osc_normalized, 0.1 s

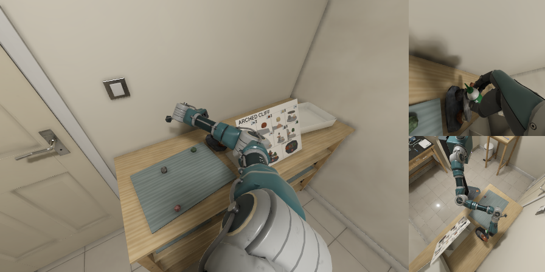R 474 -650 147, -33 -33 -89, 40 -90 18, 25, tips 16 27 124, 24 67 125, 6 68 125, -10 43 56, -22 42 51. Base. Head -57 41. Camera 98 -77 671, 40 -63 -66, -84 -54 0

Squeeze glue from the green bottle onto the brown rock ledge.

[0.061, 0.089, -0.012, 0.041, -0.168, -0.029, 0.78, 0.000, 0.000, 0.000, 0.000, 0.000, 0.000, 0.000, 0.000, 0.000, 0.000, 0.000, 0.000, 0.000, 0.000, 0.000, 0.000, 0.000, 0.000, 0.000, 0.000]
